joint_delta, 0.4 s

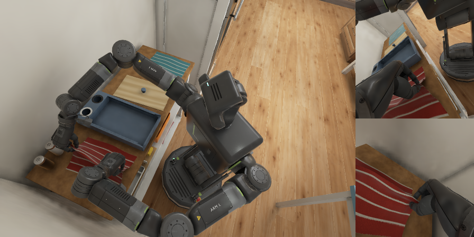R joints -44 131 40 84 130 -38 -17, 599 -296 76, -2 4 -100, 85 53 1, 0, tips 16 39 124, 17 53 125, 7 45 63, -10 42 56, -22 42 51. L joints 103 1 -88 61 130 -87 -80, 456 -104 77, 1 -1 -100, 78 63 0, 0, tips 15 -35 124, 19 -49 124, 6 -45 63, -11 -43 56, -22 -42 51. Torso joints 198. Base. Camera 406 160 834, -34 -41 -85, -85 52 9

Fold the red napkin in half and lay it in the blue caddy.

R570533534433539371499500t501513495i502489496m500500500r499501499l500500500 L587478542432550417530500t502487496i501509496m500500500r500500500l501500500 B500500500
